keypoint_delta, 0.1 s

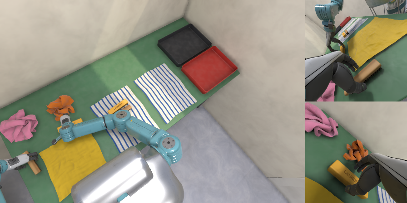R -378 1100 291, -2 100 5, -46 -5 89, 55, tips 15 12 124, 21 82 125, 4 82 125. L -545 1096 66, 0 100 0, -75 0 -66, 50, tips 15 -14 124, 21 -79 125, 4 -79 125. Base. Camera 1939, 12 91 39, 99 -13 0

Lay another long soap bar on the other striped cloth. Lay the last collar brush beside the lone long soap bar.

R500515500500500500500500500t500500500i500500500m500500500 L500513500503500503497500497t500500500i500500500m500500500 B500500500
